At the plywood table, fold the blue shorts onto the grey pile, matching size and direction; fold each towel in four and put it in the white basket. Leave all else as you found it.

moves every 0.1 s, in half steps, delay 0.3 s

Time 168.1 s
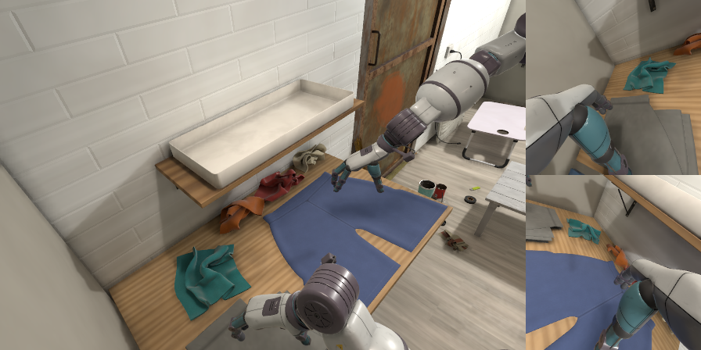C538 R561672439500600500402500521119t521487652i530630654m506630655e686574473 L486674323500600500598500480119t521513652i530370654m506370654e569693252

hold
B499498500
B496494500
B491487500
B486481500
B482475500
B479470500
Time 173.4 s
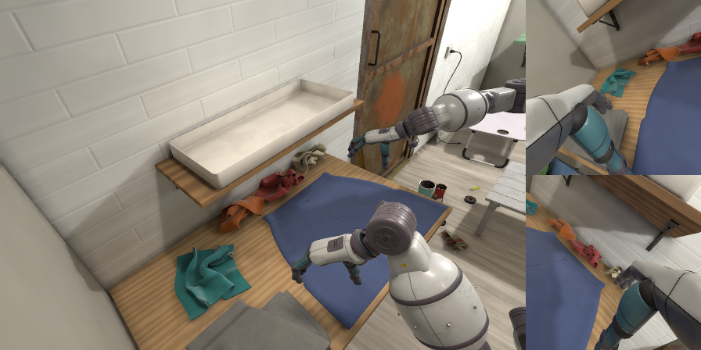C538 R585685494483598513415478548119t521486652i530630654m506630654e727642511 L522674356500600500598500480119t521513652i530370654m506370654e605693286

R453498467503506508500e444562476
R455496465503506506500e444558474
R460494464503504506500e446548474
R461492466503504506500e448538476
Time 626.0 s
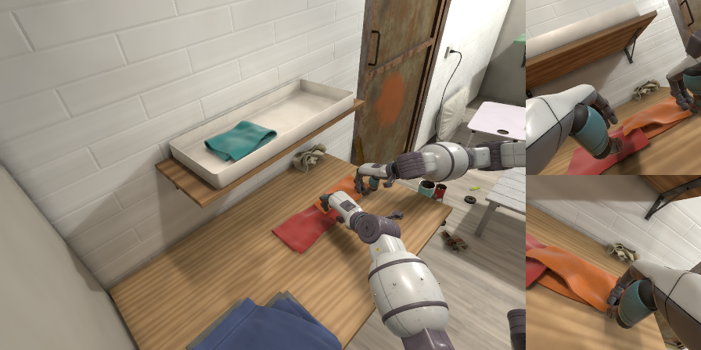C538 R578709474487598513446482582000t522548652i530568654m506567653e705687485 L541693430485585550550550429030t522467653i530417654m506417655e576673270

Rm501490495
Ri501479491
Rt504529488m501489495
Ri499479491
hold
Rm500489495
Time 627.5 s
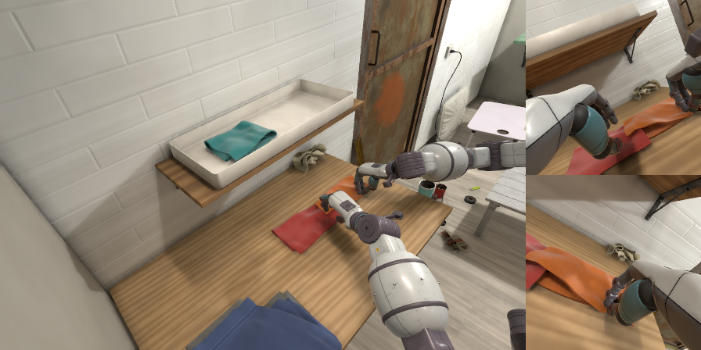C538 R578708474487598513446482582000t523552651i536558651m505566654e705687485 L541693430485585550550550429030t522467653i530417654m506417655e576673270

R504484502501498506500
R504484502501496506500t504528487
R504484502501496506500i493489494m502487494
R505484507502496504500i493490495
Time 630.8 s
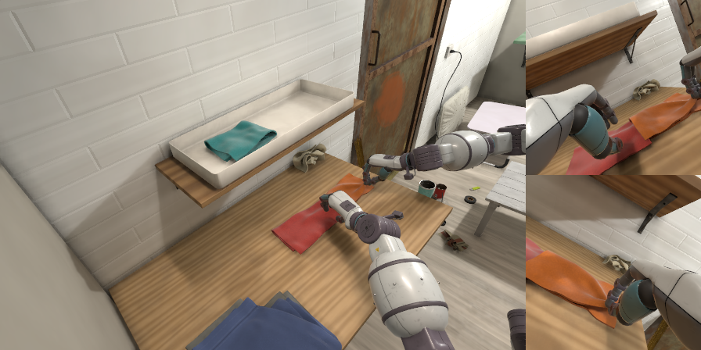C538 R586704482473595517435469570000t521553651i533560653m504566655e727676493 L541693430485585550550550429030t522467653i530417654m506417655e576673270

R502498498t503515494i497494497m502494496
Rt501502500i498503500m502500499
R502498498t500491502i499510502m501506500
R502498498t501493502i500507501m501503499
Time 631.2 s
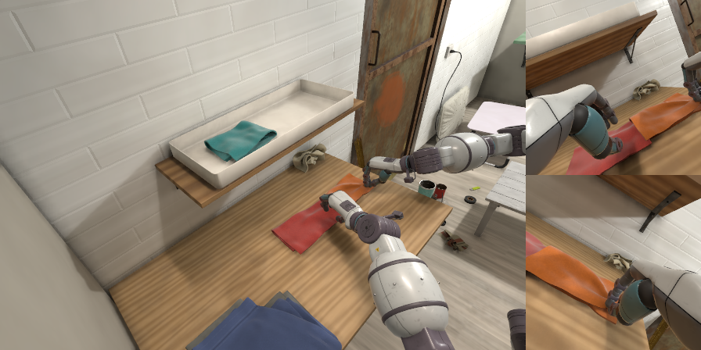C538 R586706482474595518435469569000t521552651i531561653m505566655e727677492 L541693430485585550550550429030t522467653i530417654m506417655e576673270

R502496496t501489502i499510501m500505499
R502492496t500496500i499506500m500502499
R503482494498500498500t500495500i498509500m500505500e497490508
R505474492496500498500t500499500i499505501m500503500e495484512
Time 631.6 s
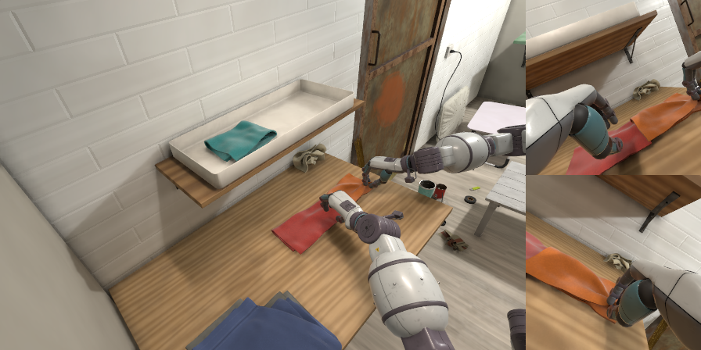C538 R587706482474595518435469569003t521546653i531569654m506571654e727677492 L541693430485585550550550429030t522467653i530417654m506417655e576673270

R505470492496500498500t500496500i499508500m500506500
R505468492496500496500i500505500
R505468490496500496500t500494500i500508500m500507500
R503474492t500492500i501509500m500509500
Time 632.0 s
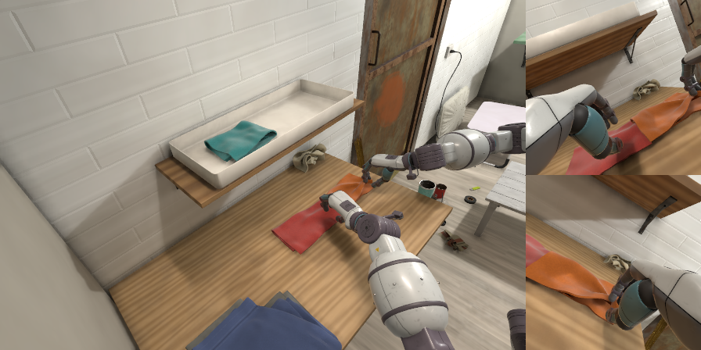C538 R588702480475595516435471570016t521541653i529578655m506577654e727675493 L541693430485585550550550429030t522467653i530417654m506417655e575673270

R502486496498500498500t500493500i501509499m500509499
Rt500495500
R500500500i500501500m500499500
Ri500496501m500496501
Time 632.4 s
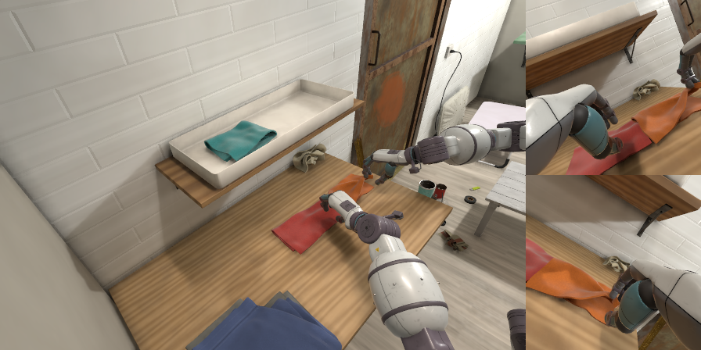C538 R589696478477596515434473570032t521534653i529587654m506586654e725673495 L541693430485585550550550429030t522467653i530417654m506417655e575673270

Ri500495501
Ri500496500
Ri500498500
hold
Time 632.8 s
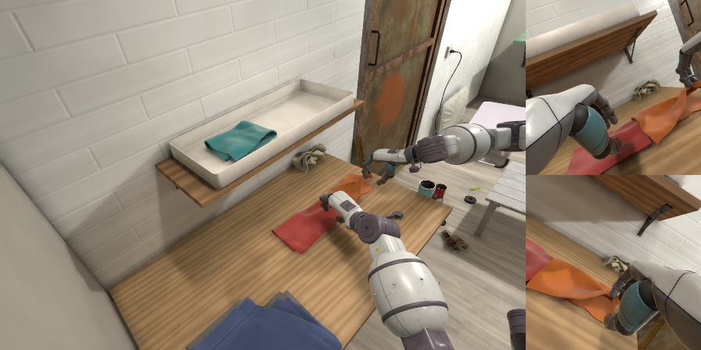C538 R589696478477596514434474570036t521531653i530588654m506587654e725673495 L541693430485585550550550429030t522467653i530417654m506417655e575673270

hold
R502500498t500497500i500503500m500503500
R506502497t500498500i500502500m500502500
R508502497t500495500i500505500m500505500
R508500497t500499500i500501500m500501500
R508500497t500496500i500504500m500504500
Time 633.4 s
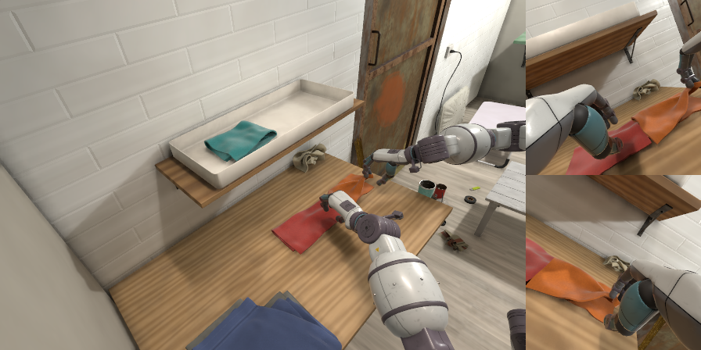C538 R589696478477596514434474570037t521530653i530587655m506587655e725673495 L541693430485585550550550429030t522467653i530417654m506417655e575673270

R511502495t501499500i500501500m500501500
R511502495t501495500i500504500m500504500
R510500497t500499500i500501500m500501500
R510500497t500496500i500504500m500504500
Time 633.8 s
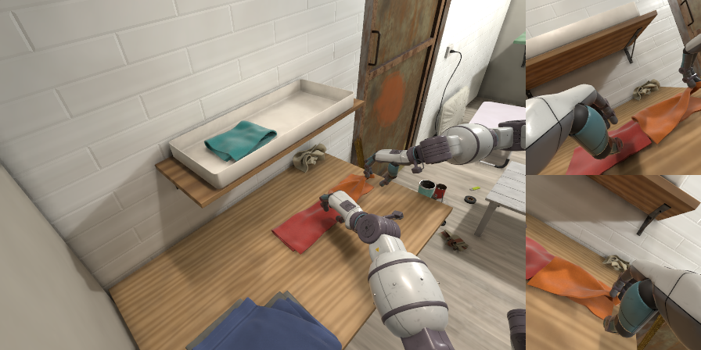C538 R591696477477596514434474570044t521526653i530590655m506591655e726673495 L541693430485585550550550429030t522467653i530417654m506417655e575673270

R511502495t500499500i500501500m500501500
R511502495t500495500i500504500m500504500
R511502495t500499500i500501500m500501500
R511502495t500496500i500504500m500504500
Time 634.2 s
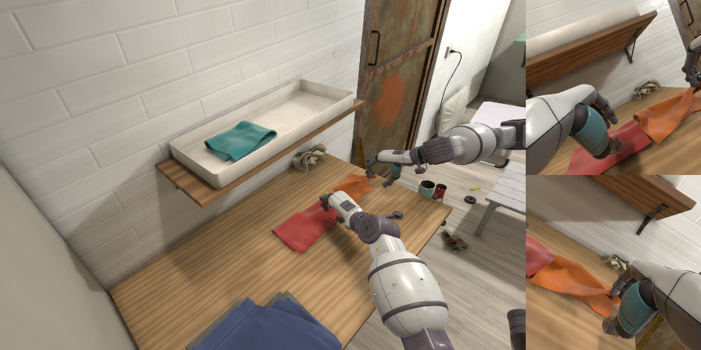C538 R593697477477596514434474570050t521523653i530594655m506594655e728672495 L541693430485585550550550429030t522467653i530417654m506417655e575673270

R511502495t500499500i500501500m500501500
R508502497500498500500t500496500i500504500m500504500
R508502497t500499500i500501500m500500499
R508500497t500496500i500504500m500503500
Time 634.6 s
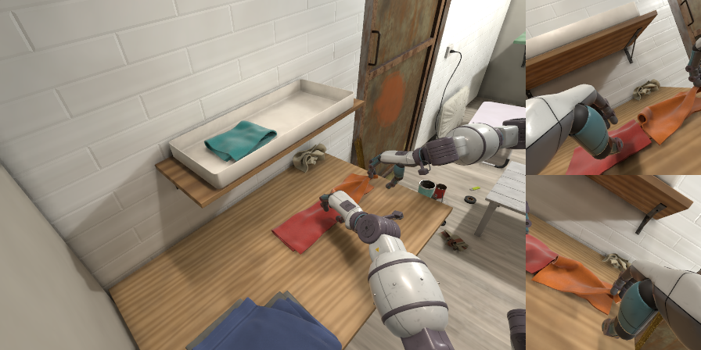C538 R595697476477596514434474570056t521520653i530597655m505597655e730671495 L541693430485585550550550429030t522467653i530417654m506417655e575673270

R508500497t500493500i500506500m500506500
Rt500490500i500509500m500510500
R502500498t500489500i500511500m500511500
Rt500488500i500511500m500511500
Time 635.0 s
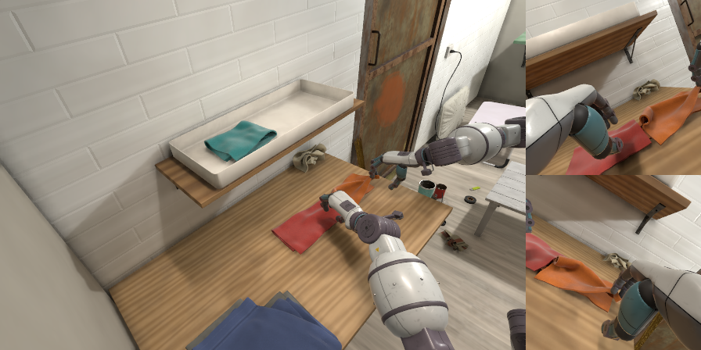C538 R597697475477596514433474570062t521517653i530600655m505600655e732670496 L541693430485585550550550429030t522467653i530417654m506417655e575673270

Ri500508500
hold
hold
hold
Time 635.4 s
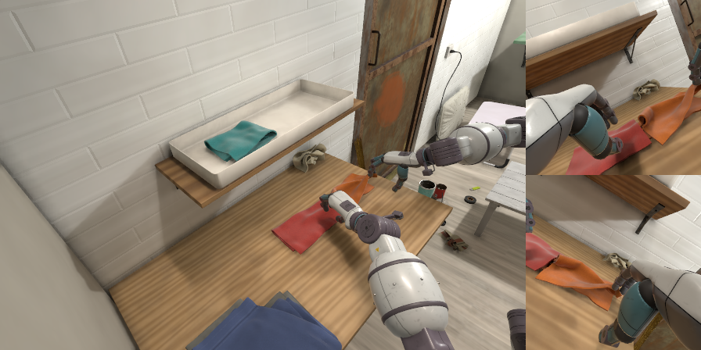C538 R597697475477596514433474570089t521504653i530613655m505613655e733670496 L541693430485585550550550429030t522467653i530417654m506417655e575673270

hold
R499506506496498502500t500503500i500497500m501497500e510486505 L520496522496502496500t500498500i500503500m500502500
R499512510492496501500t501504500i499498500m501499500 L538492544493506493500t500494499i500502500
R499516512488494503500t501515501i499491501m500495500 L548490557491508491500t500498500i500500501
R501516512488494503500t500501500i500499500m500498500 L547492555491506491500t500496500i500502500m500504500
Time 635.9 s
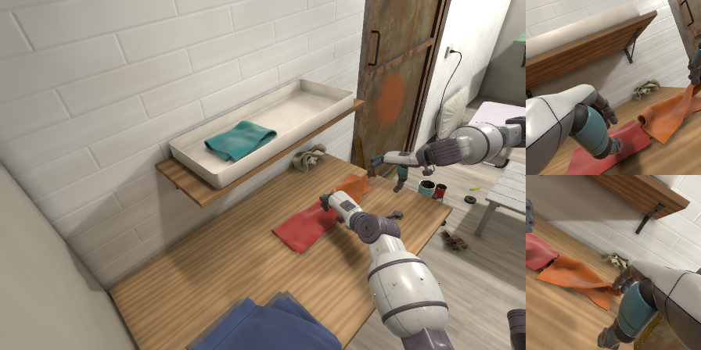C538 R597697474477596514433474570094t521500653i530615655m505615655e733670496 L542693430486585550550550429030t521467653i530417654m506417655e575673270

R501514512490494503500t500502500i500497500m500495500 L545492551491506489500t500496500i500505500m500505500e484478557
R499512510490494503500t500501499i500498499m500494500 L545488551491508489500i500506500m500505500e484474557
R499512510490496503500t500507500i500493500m500491500 L545488553493508491500t500496500i500505500m500505500e488476559
R499514512490496503500t500510500i500491500m500490500 L547492553493508491500t500496500i500506500m500505500
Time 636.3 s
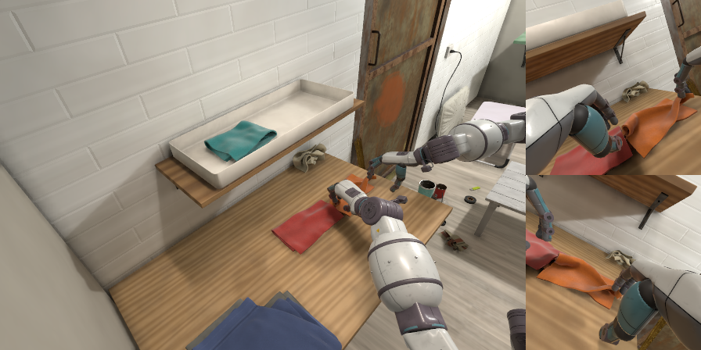C538 R597701477475597505431479569082t522508654i530610655m506611655e737666497 L552692441494589546549542424023t522463653i530419655m506420655e573671280

R499516512490494503500t500511500i500490500m500489500 L547490553491508491500i500506500m500505500
R499516512490494503500t500510500i500490500m500495500 L547492553491506489500t500496500i500506500m500505500
R499514512490494503500t500509500i500495500m500495500 L545490555491506489500t499496500i500506500m500506500
R501512510490494503500t500502500i500495500m500494500 L543494553491506491500t499496500i500506500m500506500
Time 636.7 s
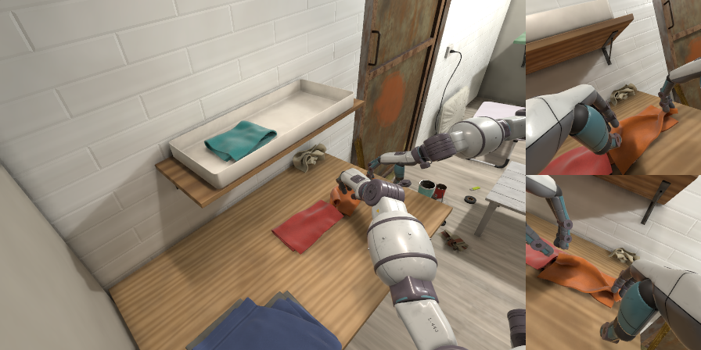C538 R597703478474597498429482568066t522515654i530601655m506601655e740662498 L561690452502591541548535419011t522458653i530426655m506427655e570666292

R501506506t500502500i500496500 L533516546491504493500t500496500i500505500m500505500e502490555
R500502504t500504499i500494499m500498499 L524542537491502493500t500495500e508502543
R498502500498500500500t501514497i500490498m500496498 L517556532490500495500t500497499i500503499m500502499e512510539
Rt500501500i501500500m500499500 L517558532492500495500t501489497i500508497m500504498e516514540
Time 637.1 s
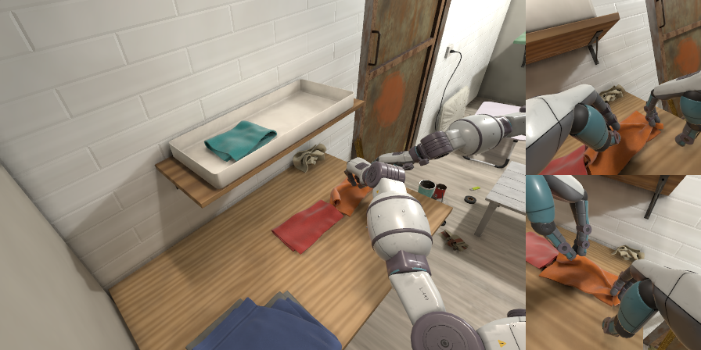C538 R597706480473596490426486566049t522523653i530593655m506593655e743659498 L571689463511594534546525415000t521453653i530433655m506434655e570663306

Ri500503501 L517558532490500495500t502480492i499515494m500507496
Ri500505501 L517552530490500495500t504469486i499522490m501510495
L510532519t505470485i499522489
L503512506t505471486
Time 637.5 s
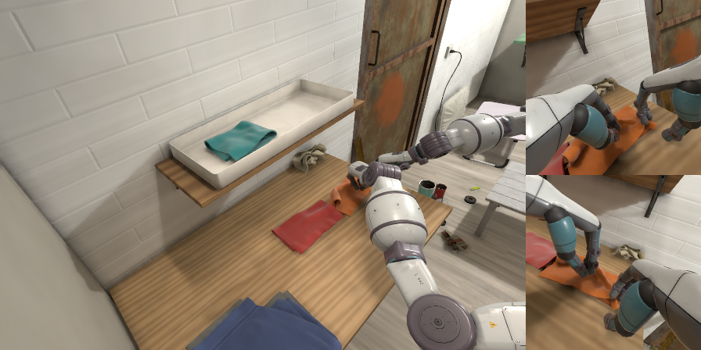C538 R596706480473596489426486566038t522530652i530587654m506590654e744658499 L575700469515595527547518413000t521449653i530436655m506438654e572664315

R500498498 Lm500507496
hold
hold
hold
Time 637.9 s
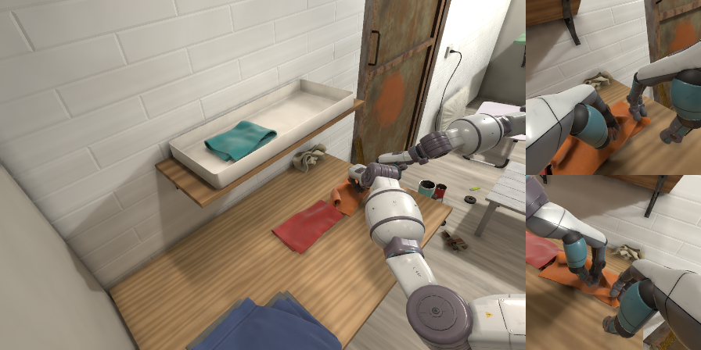C538 R596706481473596489426486566044t522526653i530590655m506591655e744658499 L577706473516596524547514413000t520447652i529436654m507439653e574666321

hold
hold
L500500500
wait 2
L502502500
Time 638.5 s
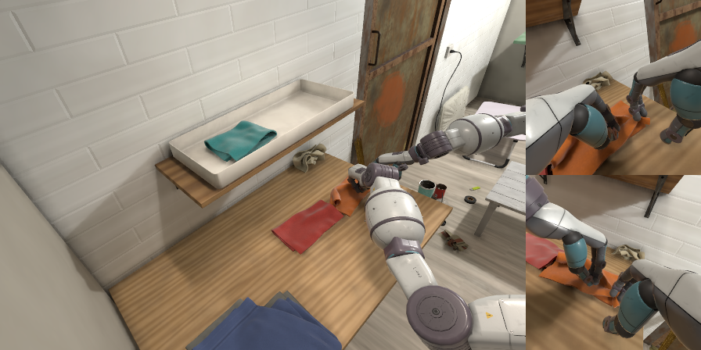C538 R596706480473596489426486566045t522526653i530590655m506591655e744658499 L577706472516596524547514413000t520447652i529436654m506440652e574666321

L502504500
L500508500
L498508500
L500508500
L500506500
L500508500i500524489m501508496
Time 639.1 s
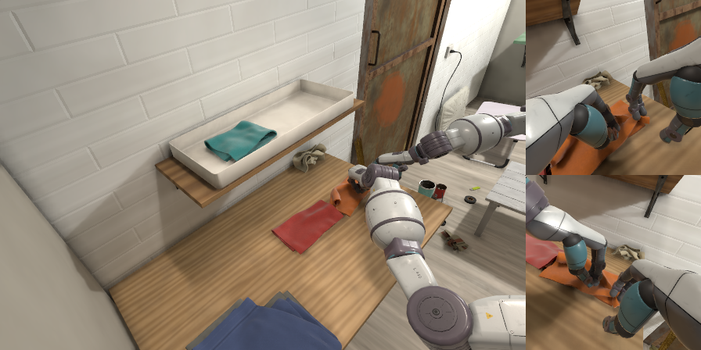C538 R596706480473596489426486566045t522526653i530590655m506591655e744658499 L577707472516596524547514413000t520447652i529436654m506440652e574667321

L500506500
L500506500
L500506502
L500506500
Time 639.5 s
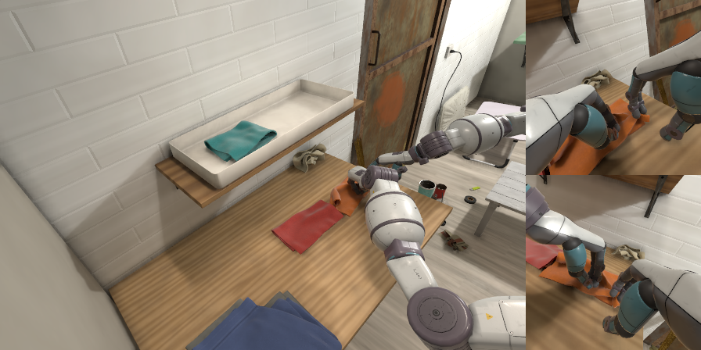C538 R596706480473596489426486566045t522526653i530590655m506591655e744658499 L577708472516596524547514413000t520447652i529436655m506440652e575668321

L502506500
hold
hold
hold
R500498502 L500506500
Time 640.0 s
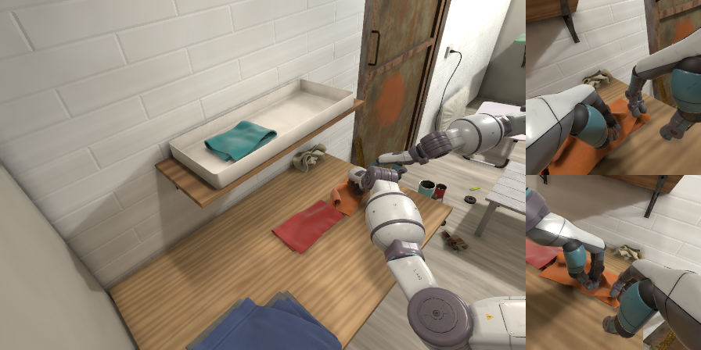C538 R596706480473596489426486566045t522526653i530590655m506591655e744658499 L577709473516596524547514413000t520447652i529436655m506441652e575668321

R500494504
R499490506 L500508500
R499490506
R499490506
R500490504
R498488504
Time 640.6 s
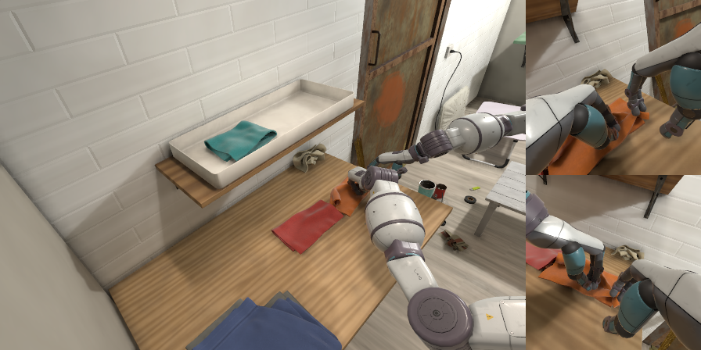C538 R596705481473596489426486566045t522526653i530590655m506591655e744658499 L577709473516596524547514413000t520447652i529436655m506441652e575668321

R497488506
R499490506
R499490506
R499490506
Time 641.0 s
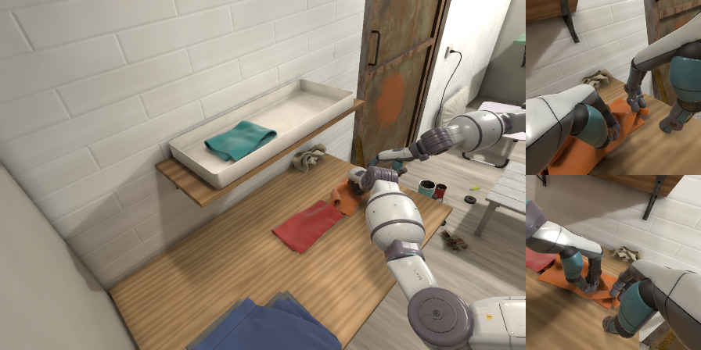C538 R596703482473596489426486566045t522526653i530590655m506591655e744656499 L577709473516596524547514413000t520447652i529436655m506441652e575668321

R499490506 L500508500
R499490506
R499490506
R497490506
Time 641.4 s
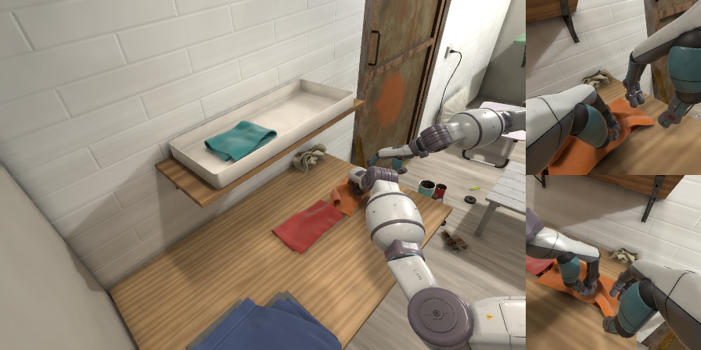C538 R596700483472596489426486566045t522526653i530591655m506591655e744655500 L577709473516596524547514413000t520447652i529436655m506441652e575668321

R498490504
R500490504
R499490506
R499490506
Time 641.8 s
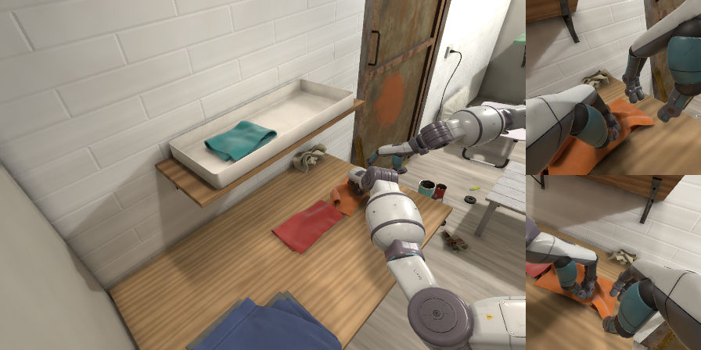C538 R596698484473596489426486566045t522526653i530591655m506591655e744653500 L577709473516596524547514413000t520447652i529436655m506441652e575668321

R497490506
R497490506
R499490506
R499490506
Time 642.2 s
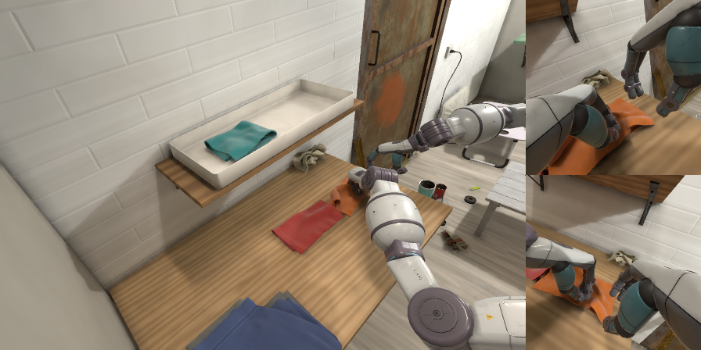C538 R596696485472596489426486566045t522526653i530591655m506591655e744652501 L577709473516596524547514413000t520447652i529436655m506441652e575668321

R500492504
hold
hold
hold
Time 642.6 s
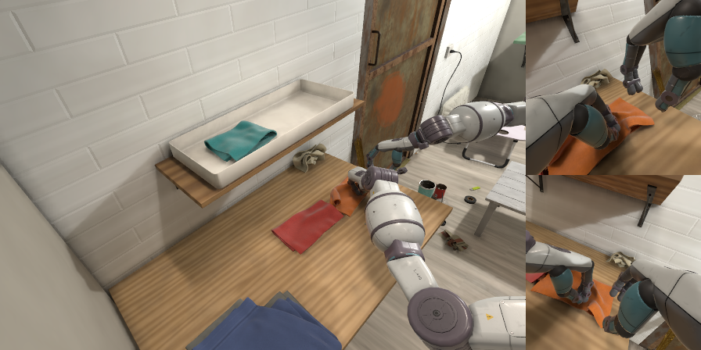C538 R596694486472596489426486566045t522526653i530591655m506591655e744651501 L577709473516596524547514413000t520447652i529436655m506441652e575668321

R500496498502500498500 L500486496
R500490498504500496500 L499464494
R500484498504502496500 L497446494
R500484496504502496500t500499500i500501500m500501500 L493444489t505472487
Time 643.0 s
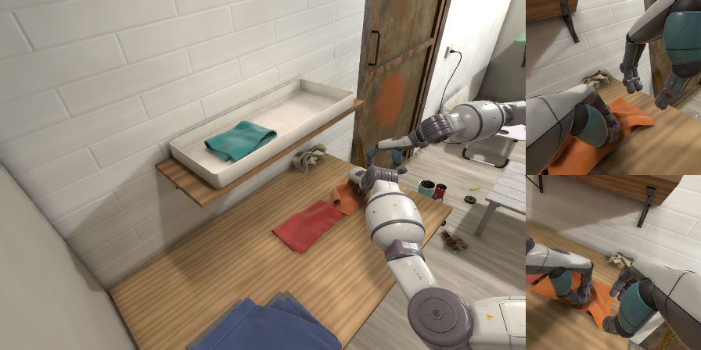C538 R596693486473596489426486566045t522526653i530591655m506591655e744651501 L577709473516596524547514413000t520447652i529436655m506441652e575668321

R500486496504500496500 L483458472500498502500t504480491i500517492m501502498e482476476
R496488496504500496500 L471474455500496504500t502493498i500506497m500497501e480484456
R495488493t500498500i500501500m500501500 L462482444501494506500t501506501i500492501m500489502e482490444
R497490492502500496500i500501500m500501500 L462484442501492506500t500504501i500497500m499493502e486494442
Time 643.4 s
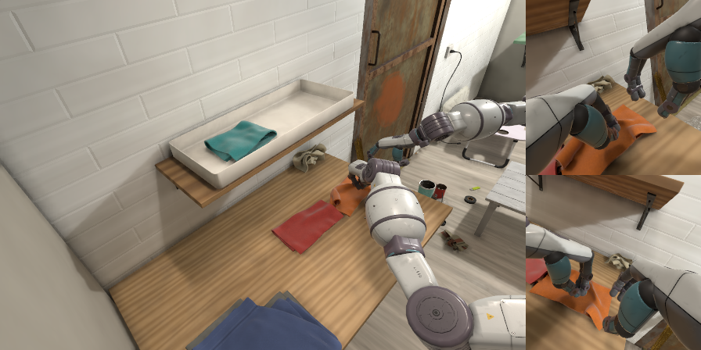C538 R596690486475596492426486566045t522525653i530591655m506591655e742651501 L576699471516596524547514413000t520447652i529436655m506441652e573665320

R497488494502500496500t500498500i500502500m500502500 L464482442501492508500t500507502i500495500m500492502e488494442
R496488496504500496500i500501500m500501500 L466482444501494508500t500503501i500499500m500497501e490494443
R496488496t500498500i500502500m500502500 L464484444501494508500t500506500i500495500m500495500e492492443
R496488496504502498500i500501500m500501500 L462482444501494506500t501501500i500499500m500499500e492492443
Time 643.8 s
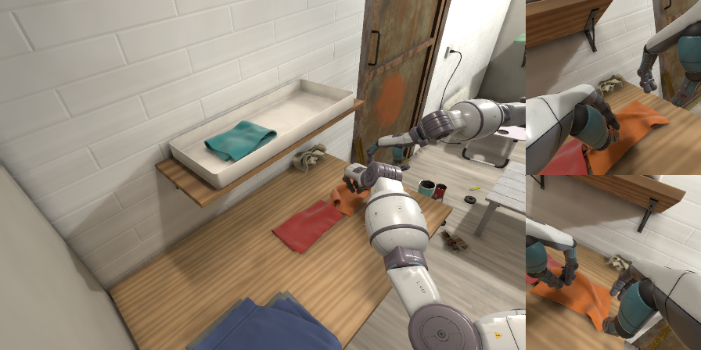C538 R596687484477597495426486566049t521523653i530592655m506593655e739653502 L567694458509596526551518416000t521451653i530432655m506432654e569662306

R497488494502502496500i500502500m500502500 L464482442501494506500t501504500i500496500m500497500e494492443
R499490492502500496500t500499500 L464484442501494506500t500501500i500499500m500499500e494492443
R497486494504500496500t500498500 L464482444501494508500t500505500i500496500m500495500e496490445
R498492496i500501500m500501500 L467484448501494508500t500506500i500495500m500494500e497492449
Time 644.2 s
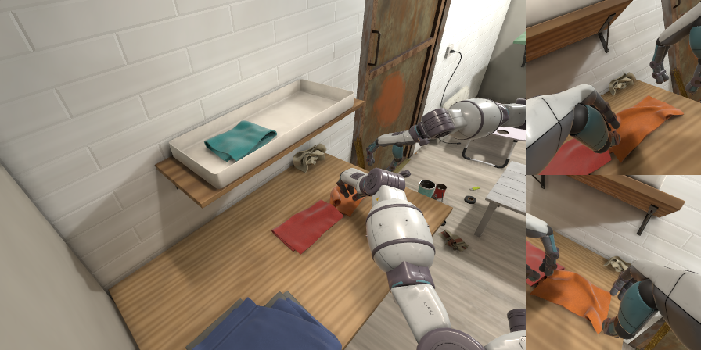C538 R595685484478598497426486566052t521522653i530594655m506594655e737654502 L560691447503596528553522418006t521455653i530429655m506429655e568661297

R498492498t500499500 L479488468
L491498487i500497500
hold
hold
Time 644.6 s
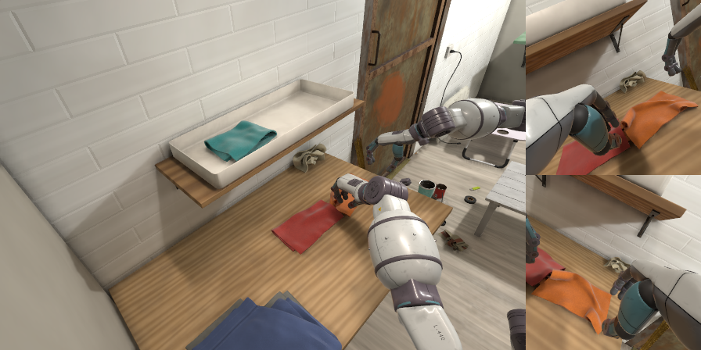C538 R595683482480598499426486566055t521520653i530595655m506596655e734656502 L553687436497596529556526421016t521460653i530424655m506423655e567659286

L505506507t500499500m500501500
L511510513i500501500m500502500
L514514518
L514514520t500498500i500502500m500502500
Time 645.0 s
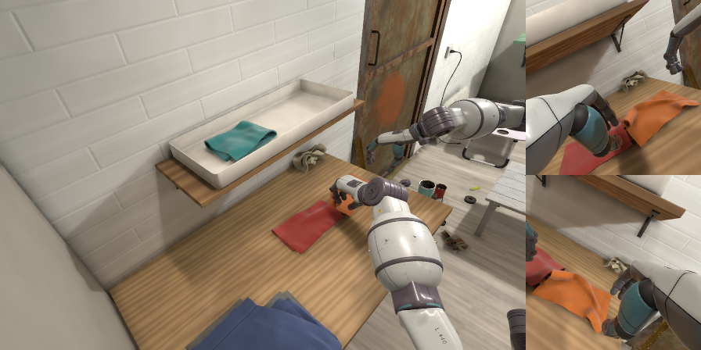C538 R595683483480598499426486566055t521520653i530596655m506596655e734656502 L553687436497596529556526421020t521462653i530422655m506422655e567659284

L514516518500498500500t500497499i500503499
L514516518t500499500i500502500
L514516518t500498500i500502500m500501500
L514516518t500495499i500504499m500502499
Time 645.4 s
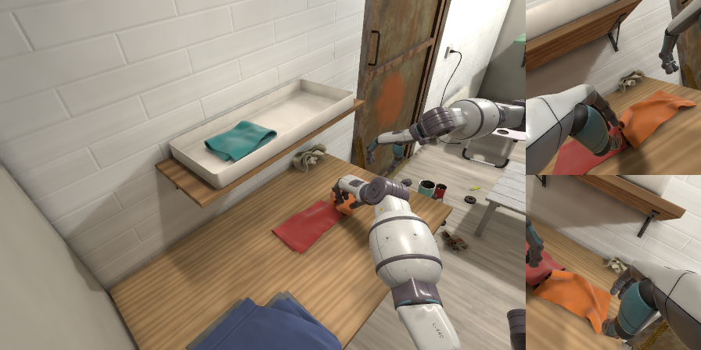C538 R595683482480598499426486566055t521520653i530596655m506596655e734656502 L556690439497596529556525421016t521460653i530424655m506424655e568661287

L514516518t500499500i500501500m500501500
L516516520t500497499i500503499m500502499
L514516520t500502501i500499501m500501501e504506521
L512518519t500499500i500501500m500501500e504506519
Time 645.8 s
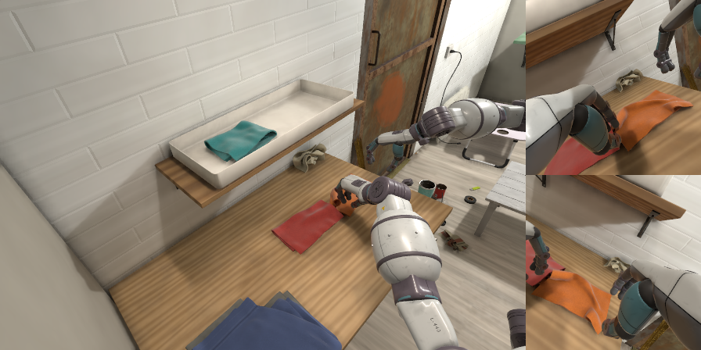C538 R595683482480598499426486566055t521520653i530596655m506596655e734656502 L558694443497596529556525421010t522457653i530427654m506426654e569664291

L506522519t501492498i500505499m500502499e506508519
L504526521t500499500i500502500m500502500
L502524520t500499500i500501500m500501500
L500524520t500495499i500503499m500503500
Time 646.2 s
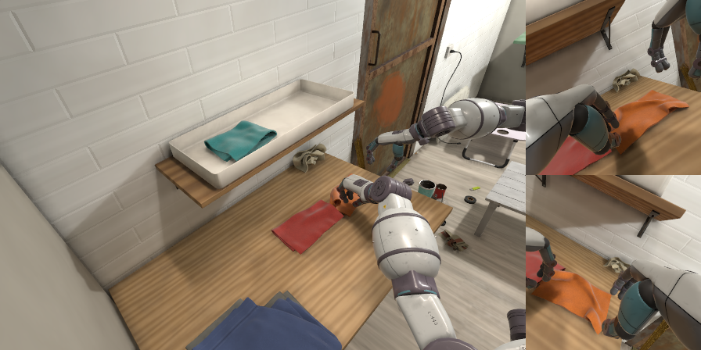C538 R595683482480598499426486566055t521520653i530596655m506596655e734656502 L561697447497596529556525421009t522457653i530428654m506427654e570666295

L488516519t500503501i500499500m500499500
L478506520t500497499i500503499m500502499
L472500519t499504501i500497501m500499500
L472500519
